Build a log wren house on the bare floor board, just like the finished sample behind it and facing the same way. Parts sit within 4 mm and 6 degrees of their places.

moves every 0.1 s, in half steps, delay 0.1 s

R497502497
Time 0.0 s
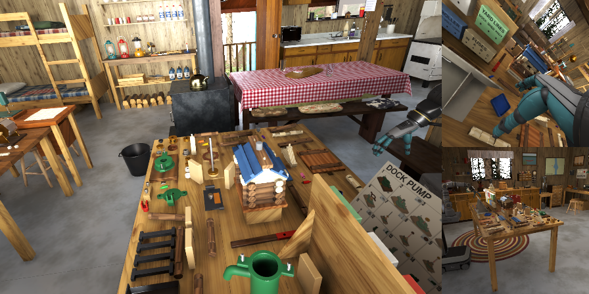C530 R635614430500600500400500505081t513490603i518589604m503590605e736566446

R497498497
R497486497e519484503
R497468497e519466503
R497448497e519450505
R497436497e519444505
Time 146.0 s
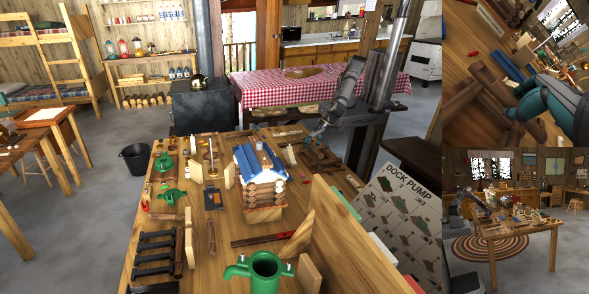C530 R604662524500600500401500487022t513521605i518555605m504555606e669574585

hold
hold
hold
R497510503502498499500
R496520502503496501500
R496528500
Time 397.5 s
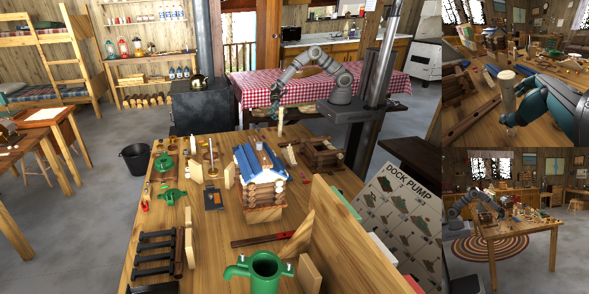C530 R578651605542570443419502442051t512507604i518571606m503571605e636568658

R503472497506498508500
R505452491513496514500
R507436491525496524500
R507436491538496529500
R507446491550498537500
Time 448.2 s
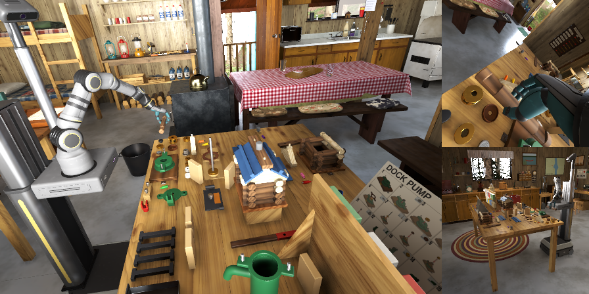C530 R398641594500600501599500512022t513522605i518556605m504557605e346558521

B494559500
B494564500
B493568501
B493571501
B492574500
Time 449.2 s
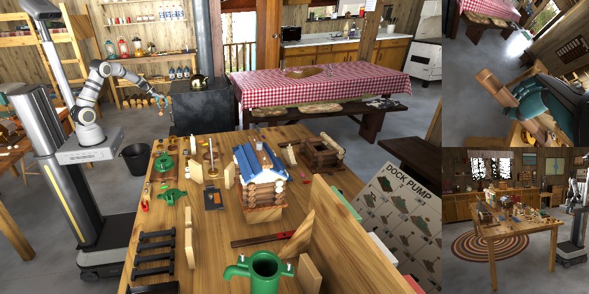C530 R383641662500600500599500512022t513522605i518556605m504557605e330558591

B493567501
B494563501
B494557500
B495551500
B495544500
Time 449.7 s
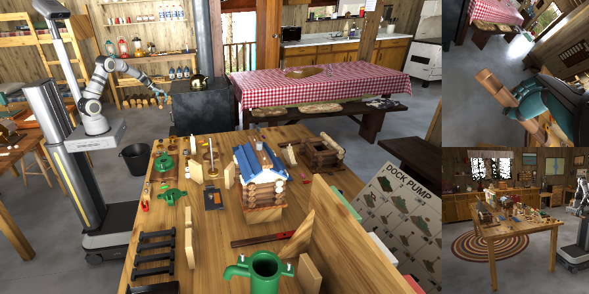C530 R375641695500600500599500513022t513522605i518556605m504557605e323558621

B496537500
Rt500514496 B497530500
B498522500
B499513500
hold
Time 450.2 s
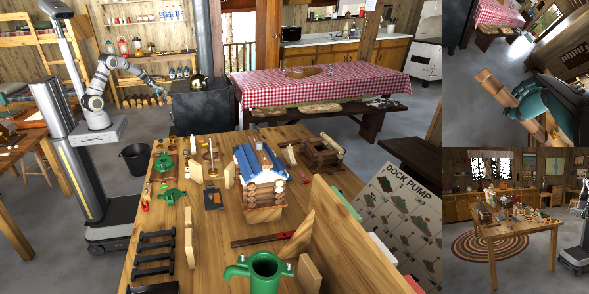C530 R372641706500600500599500513022t513522605i518556605m504557605e320558635

B500503496
B500507489
B500512481
B500517474
B501521468
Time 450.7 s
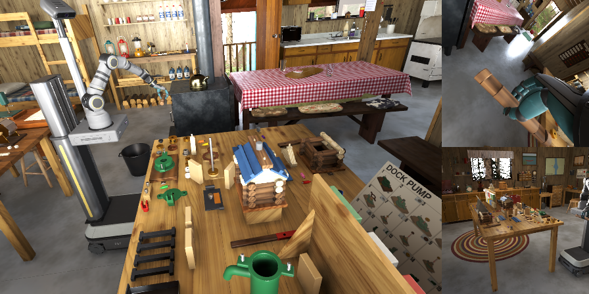C530 R378641706500600500600500507022t513522605i518556605m504557605e321558638

B501526461
B501530454
B502534447
B502538441
B503541436
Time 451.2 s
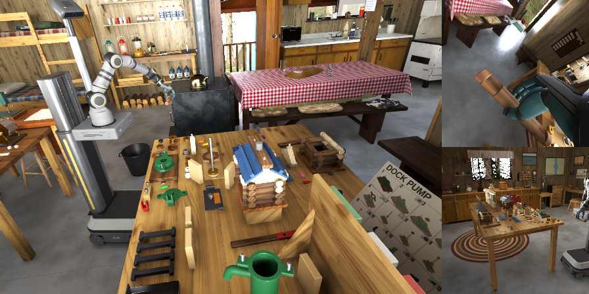C530 R393641704500600501600500491022t513522605i518556605m504557605e326558646

B503544431
B503547426
B503550422
B504553419
B504555416
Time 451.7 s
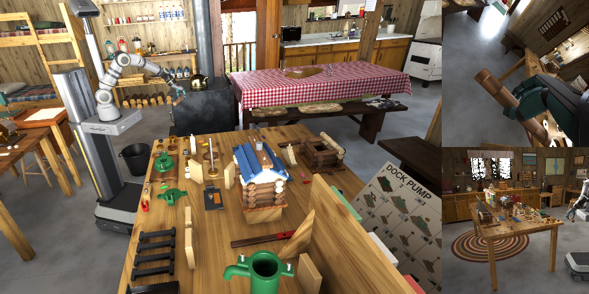C530 R416641696500600500594500465022t513522605i518556605m504557605e337558657

B504556413
B505557411
B505558411
B505558410
B505558410
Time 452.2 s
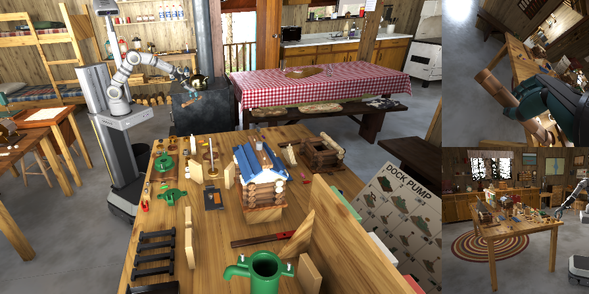C530 R440641678500600500578500438022t513522605i518556605m504557605e353558666

B505558410
B504557412
B504555414
B504554416
B504552419
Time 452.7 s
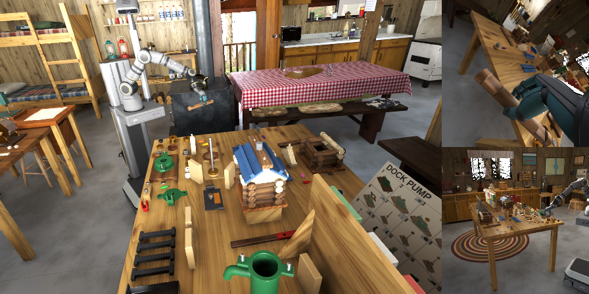C530 R457641654500600500555500417022t513522605i518556605m504557605e370558669

B504550423
B503547427
B503544431
B502541436
B502537442
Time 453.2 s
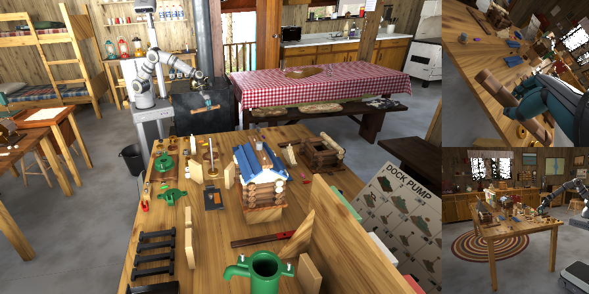C530 R466641631500600500532500405022t513522605i518556605m504557605e385558668

B502534448
Rt502514496 B502530455
B501525461
B500520468
B500516475
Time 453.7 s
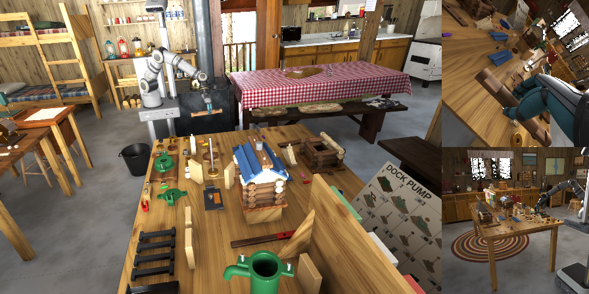C530 R467641615500600500516500401022t513522605i518556605m504557605e394558665

B500512482
B500507489
hold
B500503500
B500508501
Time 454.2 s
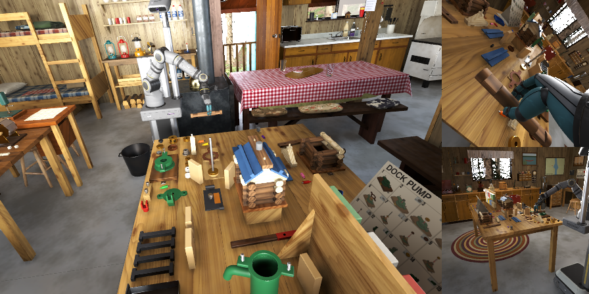C530 R468641613501600500514500401022t513522605i518556605m504557605e396558665

B500514500
B500518500
B500523500
B500528501
B500533500
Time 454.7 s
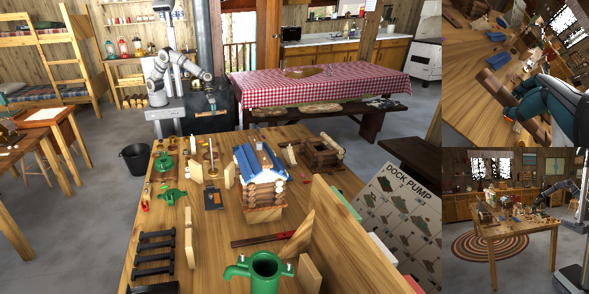C530 R480641615501600500514500401022t513522605i518556605m504557605e406558666

B500538500
B500542500
B500547500
B500551500
B500555500
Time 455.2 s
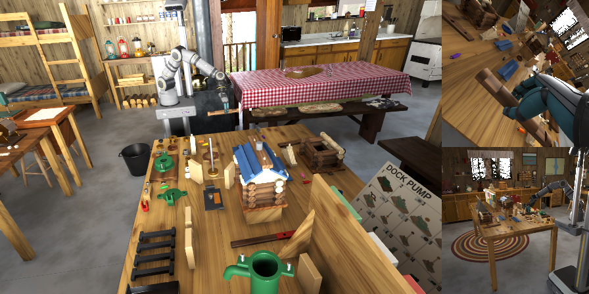C530 R500641617501600500514500401022t513522605i518556605m504557605e428558669

B500558501
B500561500
B500564500
B500568500
B500571501
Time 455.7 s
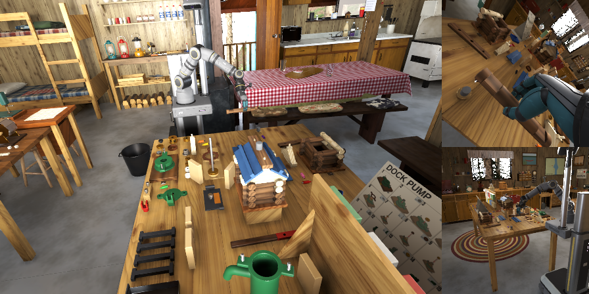C530 R531641622501600500514500401022t513522605i518556605m504557605e460558674

B500573500
B500574500
B500576500
B500578501
B500579500
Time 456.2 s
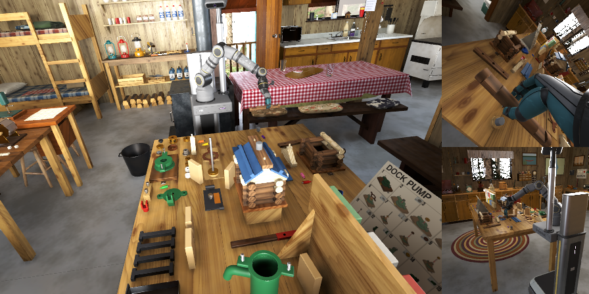C530 R573641628500600500514500401022t513522605i518556605m504557605e498558679

B500580500
B500580500
B500580501
B500580500
Rt500514496m500495498 B500580500
